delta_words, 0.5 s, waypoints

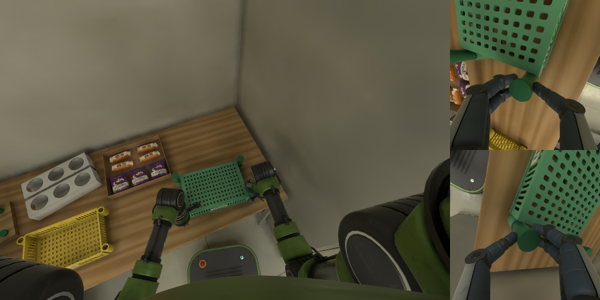R 129 919 316, -26 93 25, -69 -36 63, 21, tips 0 -19 144, 12 18 146, -12 19 146. L -190 918 222, -14 93 33, 39 36 -85, 22, tips 0 19 144, 12 -20 146, -12 -20 146. Base. Camera 1021, 0 86 51, 100 0 0

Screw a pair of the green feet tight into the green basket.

R left 2 down 1 near 2 cw 76 close 15t500519492i500482493m500481493 L left 3 near 1 cw 76 close 16t500480492i500515494m500517494 B500500500
